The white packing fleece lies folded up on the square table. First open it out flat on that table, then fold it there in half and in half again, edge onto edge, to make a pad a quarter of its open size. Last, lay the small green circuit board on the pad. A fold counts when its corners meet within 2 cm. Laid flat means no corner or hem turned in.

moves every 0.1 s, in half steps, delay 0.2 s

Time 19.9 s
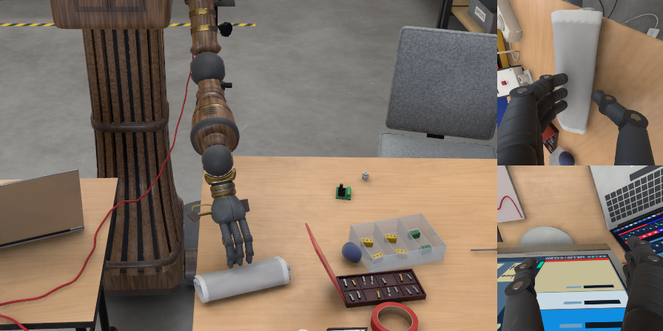C534 R306713549500600500600500507126t500425645i523574647m500574647r477574647e319672632 L501762541521579442473562574036t500527645i523474647m500474647r477474647e478695657

L504504487
L507500483
L506500486t500496500i500505500m500505500r500505500
L504496491t500495500i500506500
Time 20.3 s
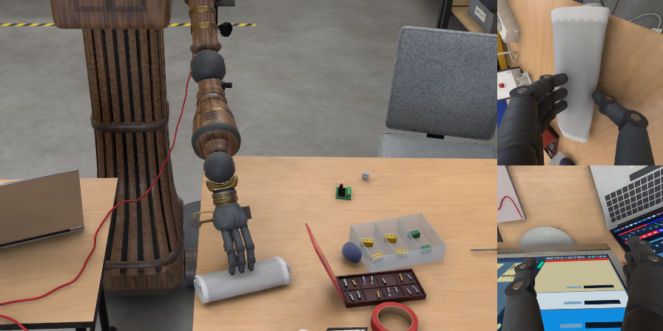C534 R306713549500600500600500507126t500425645i523574647m500574647r477574647e319672632 L502764538521579442473562574036t500527645i523474647m500474647r477474647e478691652

L501496497t500495500m500505500r500505500
L500492500t500495500i500506500m500505500r500506500
L498492501t500495500i500506500m500505500r500505500
L501492502t500495500i500506500m500506500r500506500
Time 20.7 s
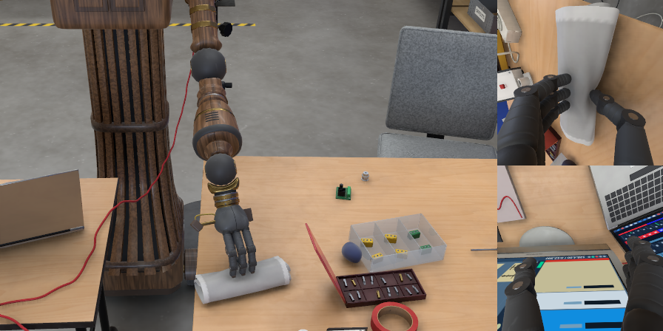C534 R306713549500600500600500507126t500425645i523574647m500574647r477574647e319672632 L502763536521579442473562574026t500523645i523480647m500479647r477479647e479690651

L500492500t500495500i500506500m500506500r500506500
L500494500t500494500i500506500m500506500r500506500
L499494503t500494500i500506500m500506500r500506500
Lt500494499i500506499m500507499r500506499
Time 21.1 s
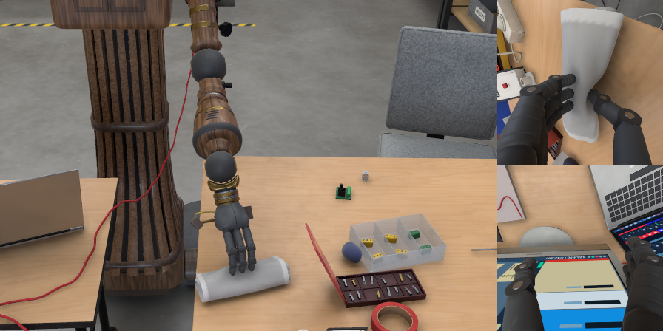C534 R306713549500600500600500507126t500425645i523574647m500574647r477574647e319672632 L502761536521579442473562574016t500518645i523486647m500485647r477486647e479690651

Lt500493499i500507499m500507499r500506499
Lt500497499i500507499m500508499r500506499
Lm500508499r500506500
Li500506500m500503499
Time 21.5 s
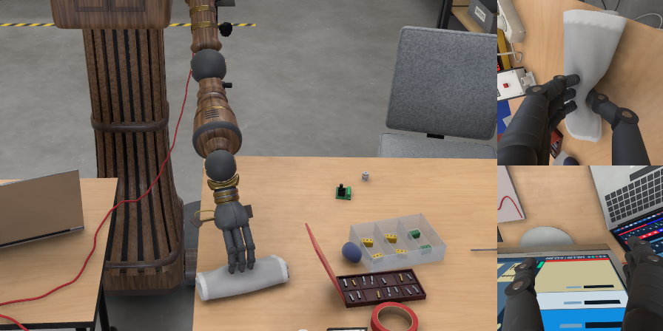C534 R306713549500600500600500507126t500425645i523574647m500574647r477574647e320672632 L502761537521579442473562574012t500517646i523492647m500487648r477491647e479690652

L500498500i500506499m500502498r500506499
Li500506499r500507499
L499482503505500502500t500493497i500503498m500507497r500503498
L498460505508502503500t500489496i500504498m500509498r500504498
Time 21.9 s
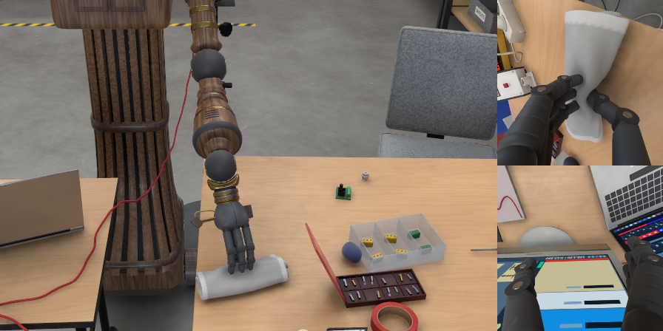C534 R306713549500600500600500507126t500425645i523574647m500574647r477574647e320672632 L502761536521579442473562574013t500518646i523496647m500487648r477495647e479690652

L495438516514500506500t500485494i500506497m500511497r500505497
L489428532522500509500
L491420549529502508500
L496424567530504507500
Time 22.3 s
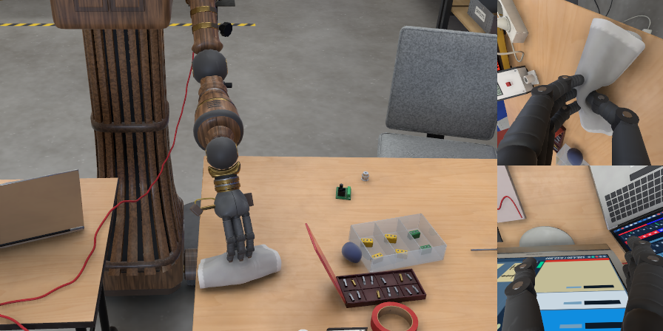C534 R306713549500600500600500507126t500425645i523574647m500574647r477574647e320672632 L501749540517585451471552580009t500515645i523497647m500488648r477497646e480692654

L508442583530506505500
L521466595528510502500
L530486601524514499500
L536496603521514498500
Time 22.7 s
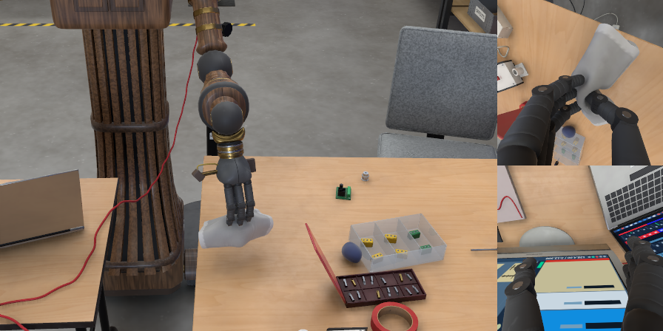C534 R306713549500600500600500507126t500425645i523574647m500574647r477574647e320672632 L502737558512594469474533591008t500515645i523497647m500489648r477497646e485695660

L538502604520514499500
L538504602520514499500m500510496
L538504602520516499500
L538504604521516501500
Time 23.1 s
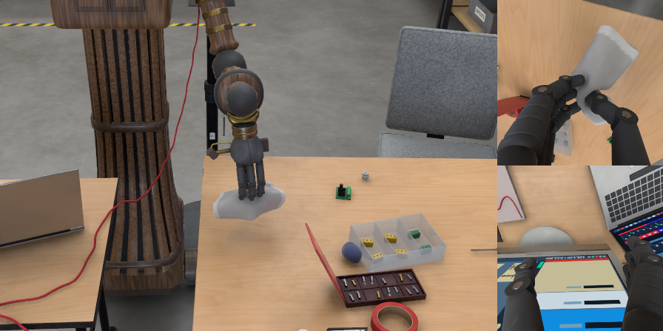C534 R306713549500600500600500507126t500425645i523574647m500574647r477574647e320672632 L510737580511598481484520597008t500515645i523497647m500489648r477498646e495700674

L538504604521514501500
L538502602521514501500
L538502602519516502500
L538504602519516502500
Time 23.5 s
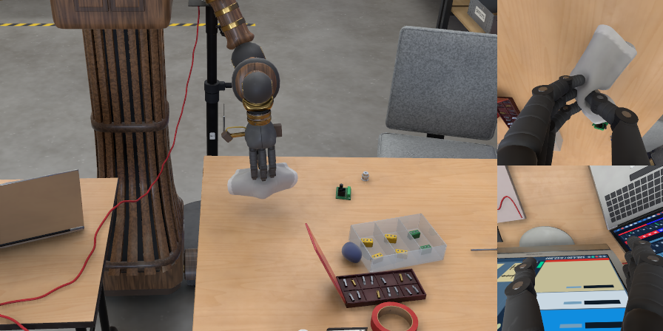C534 R306713549500600500600500507126t500425645i523574647m500574647r477574647e320672632 L518738603509599495496506600008t500514645i523497646m500489648r477498646e509699690

L537504600519516502500
L537502600520514504500
L538502602520514504500
L537504600518516504500
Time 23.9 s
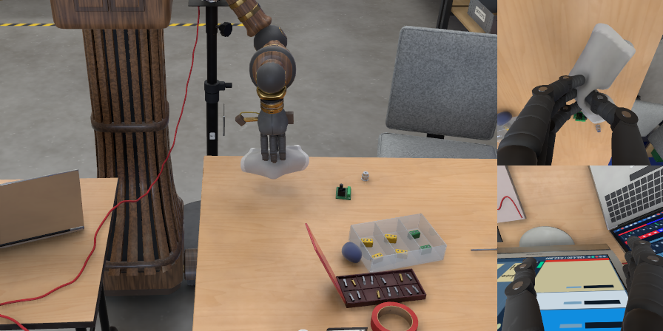C534 R306713549500600500600500507126t500425645i523574647m500574647r477574647e320672632 L526739626508599507508492599008t500514645i523498646m500489648r477498646e526690707

L535504597518516504500
L535502592516514505500
L529500575513510504500
L521500556511508504500
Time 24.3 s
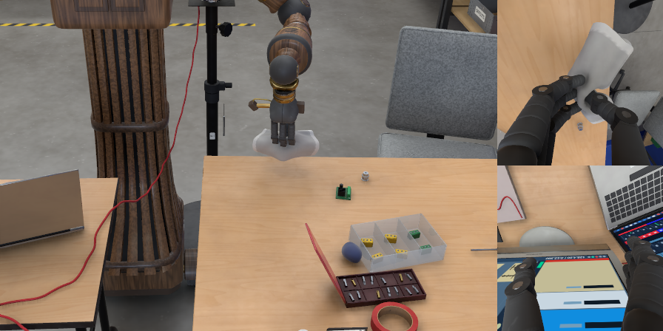C534 R306713549500600500600500507126t500425645i523574647m500574647r477574647e320672632 L534740647507598519520480596007t500514645i523498646m500489648r477498645e543668720

L512500532
L504500512503502501500
hold
hold
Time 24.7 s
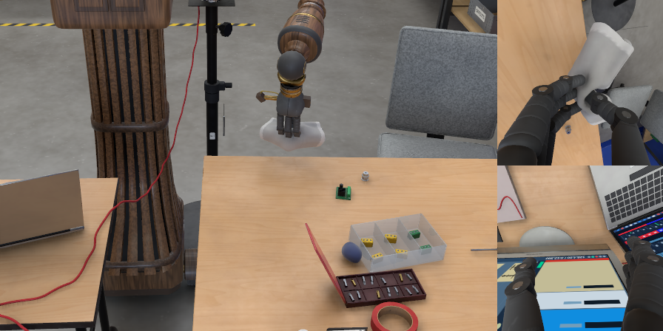C534 R306713549500600500600500507126t500425645i523574647m500574647r477574647e320672632 L537740655506597523524476594007t500514645i523498646m500489648r477498645e549655722

hold
hold
hold
hold
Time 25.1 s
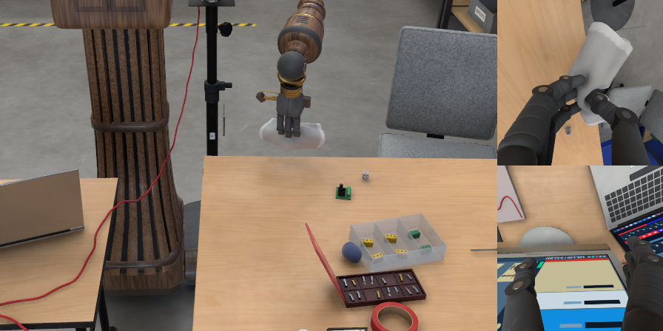C534 R306713549500600500600500507126t500425645i523574647m500574647r477574647e320672632 L537740655506597523524476594007t500514645i523498646m500489648r477498645e549656722

L499500498
L499512494494500501500
L497526490486500503500
L495540485479500506500
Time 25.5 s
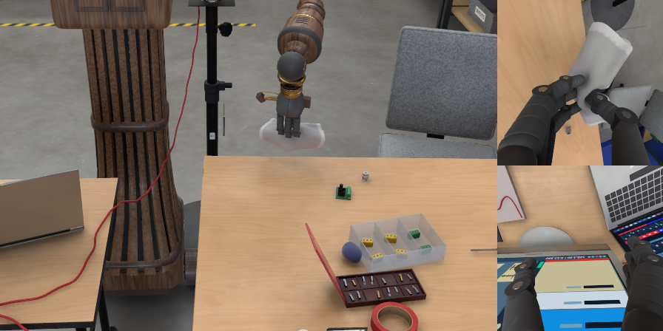C534 R306713549500600500600500507126t500425645i523574647m500574647r477574647e319672632 L537741654506598521524478595007t500514645i523498646m500489648r477498645e548657722

L493548477472500507500
L493552472474500506500
L494548470479500506500
L491540464484500504500
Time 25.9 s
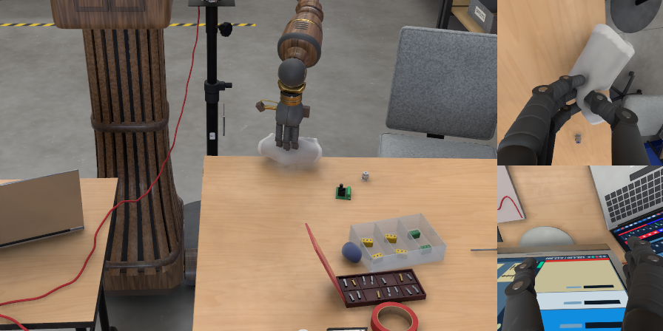C534 R306713549500600500600500507126t500425645i523574647m500574647r477574647e319672632 L535751650501600504524496597007t500514645i523498646m500489648r477498645e546661726

L491530460
L489524456
L488520454
L488520454502500499500
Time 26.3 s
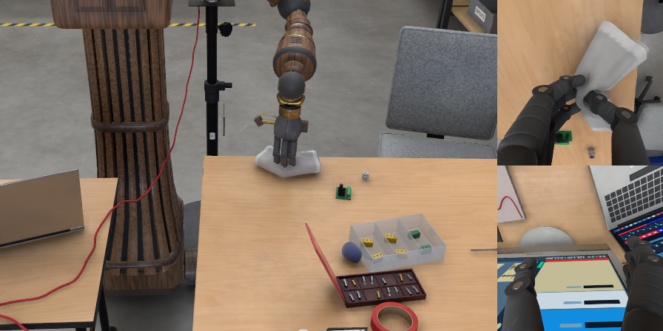C534 R306713549500600500600500507126t500425645i523574647m500574647r477574647e319672632 L533759641499600497524503597007t500514645i523498646m500489648r477498646e536677725

L489520456504500498500
L488518459504500498500
L488516463
L494510479
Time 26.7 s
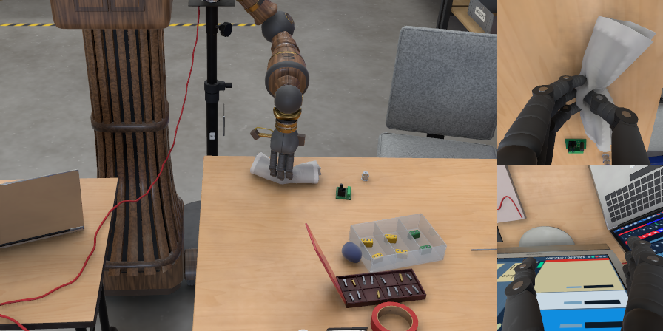C534 R306713549500600500600500507126t500425645i523574647m500574647r477574647e319672632 L531763631500600500524500597007t500514644i523498646m500489648r477498646e525690716

L499506494500500500500
hold
hold
hold
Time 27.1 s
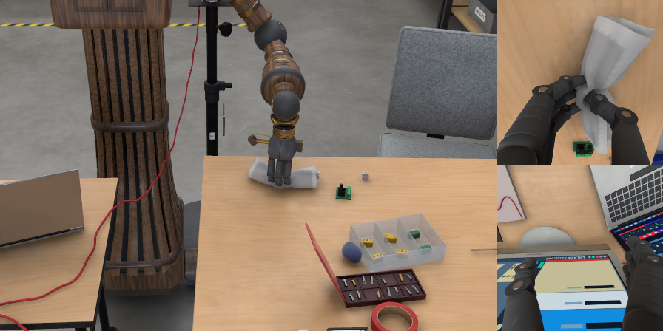C534 R306713549500600500600500507126t500425645i523574647m500574647r477574647e319672632 L530763628500600500524500597007t500513644i523498646m500489648r477498646e522693712

hold
Lt500490496
Lt500495498i500498499m500505497r500498500
Lt500507500i500485501m500493499r500485502
Lt500517501i500476501m500483499r500478501
Lt500519501m500482499
